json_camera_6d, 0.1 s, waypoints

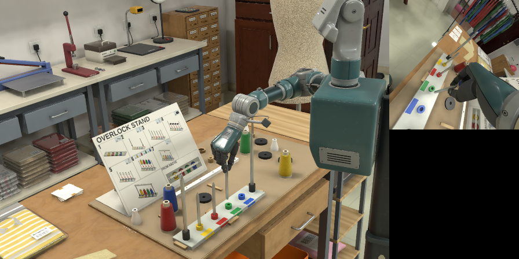R 107 131 1597, -2 90 43, -68 30 -67, 0, tips 16 35 124, 16 55 126, 6 45 63, -10 43 56, -22 42 51. Base. Camera 941, -6 -91 -40
{"arm": {"position": [0.107, 0.131, 1.597], "rotation": [0.733, 0.303, -0.609, -0.680, 0.300, -0.669], "gripper": 0.000, "thumb": [0.016, 0.035, 0.124], "index": [0.016, 0.055, 0.126], "middle": [0.006, 0.045, 0.063], "ring": [-0.010, 0.043, 0.056], "little": [-0.022, 0.042, 0.051]}, "base": [0.000, 0.000, 0.000]}

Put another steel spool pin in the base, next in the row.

{"arm": {"position": [0.109, 0.137, 1.588], "rotation": [0.733, 0.302, -0.609, -0.680, 0.300, -0.669], "gripper": 0.000, "thumb": [0.017, 0.050, 0.120], "index": [0.018, 0.040, 0.119], "middle": [0.006, 0.045, 0.063], "ring": [-0.010, 0.042, 0.056], "little": [-0.021, 0.041, 0.051]}, "base": [0.000, 0.000, 0.000]}
